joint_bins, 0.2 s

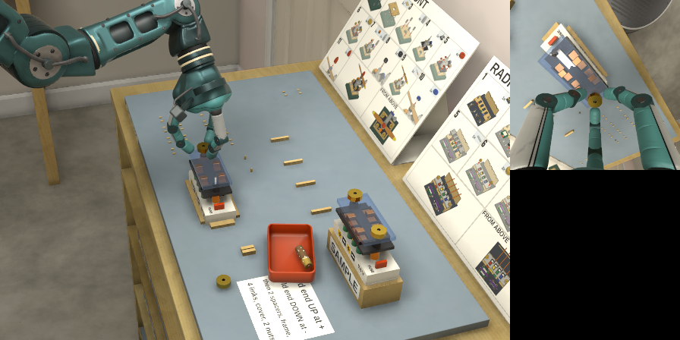R joints 3 32 62 -40 -95 -90, 546 -91 939, 0 0 -100, 10 100 0, 31, tips 0 -24 153, 21 12 153, -20 12 152. Torso joints 824. Base. Camera -174 -954 1737, 56 57 -61, 72 -69 2

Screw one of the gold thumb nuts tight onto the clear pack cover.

131 108 163 143 170 50 56 128 128 128 127 127 128 128 128 128 128 128 128 128
